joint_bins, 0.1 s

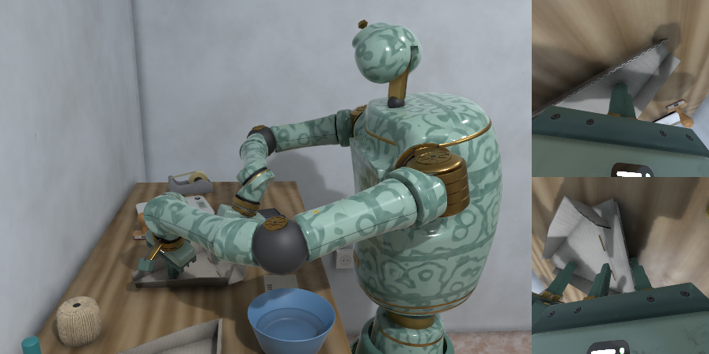R joints 88 19 -92 109 -152 96 132, 477 7 875, 34 16 -93, -86 -34 -37, 35. L joints 87 24 -84 72 -109 78 71, 600 62 866, 6 -42 -90, 75 -58 32, 0. Torso joints 269. Base. Camera 426 1004 1426, -4 -94 -33, -100 4 1

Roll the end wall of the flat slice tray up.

126 130 134 124 136 124 123 81 128 128 128 128 128 128 128 0 128 128 128 128
